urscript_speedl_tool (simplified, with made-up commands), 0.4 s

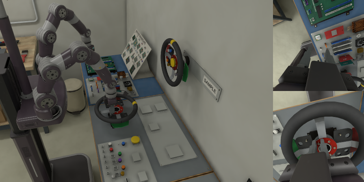R -136 985 1071, 0 100 0, -27 0 96, 15. L -349 888 1534, 1 100 0, 97 -1 -24, 46. Base. Camera 1951, 1 61 79, 100 -2 0

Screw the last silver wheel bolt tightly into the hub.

right: speedl(in_tool([0.001, -0.001, 0.002, 0.00, 0.00, 1.09]), a=5)
right: rq_move(255)
left: speedl(in_tool([0.000, 0.000, 0.000, 0.00, 0.00, 0.00]), a=5)
left: rq_move(130)
set_base([0.000, 0.000, 0.000])
